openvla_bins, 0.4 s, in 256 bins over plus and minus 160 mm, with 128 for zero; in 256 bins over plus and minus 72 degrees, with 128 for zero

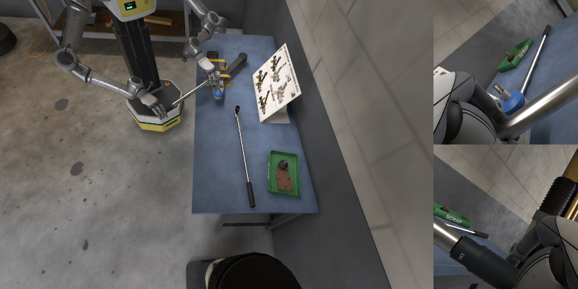R -295 -162 1155, 44 73 52, 54 25 -81, 0, tips 16 35 132, 23 55 135, 6 46 132, -11 53 129. L -37 -382 1268, 22 63 74, -65 -48 60, 0, tips 17 -41 132, 24 -53 134, 6 -49 131, -11 -49 129. Base. Camera 1025, 7 -50 -87

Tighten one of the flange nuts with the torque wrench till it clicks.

130 130 130 129 127 128 0 127 128 128 128 128 128 128 130 131 128 128 128 131 130 130 129 127 129 0 128 128 128 128 128 128 128 128 128 128 128 128 128 128 128
